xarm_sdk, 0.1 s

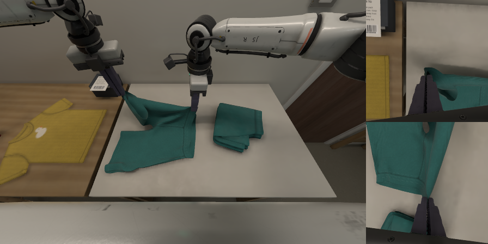R 490 -44 907, 0 0 -100, 100 0 0, 3. L 516 236 966, 8 -4 -100, 17 -98 5, 2. Base. Head 0 54. Camera 143 0 1291, 58 0 -81, 0 -100 0
right.set_servo_cartesian([490.2, -44.2, 907.2, 180.0, 0.0, 90.0])
right.set_gripper_position(20)
left.set_servo_cartesian([516.4, 236.0, 965.7, 177.0, -3.9, 10.0])
left.set_gripper_position(15)
base.move(0.0, 0.0, 0.0)
head.move(0.1, 54.4)

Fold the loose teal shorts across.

right.set_servo_cartesian([483.2, -43.2, 910.2, 180.0, 0.0, 90.0])
right.set_gripper_position(0)
left.set_servo_cartesian([505.4, 235.8, 968.7, 178.0, -4.0, 2.9])
left.set_gripper_position(2)
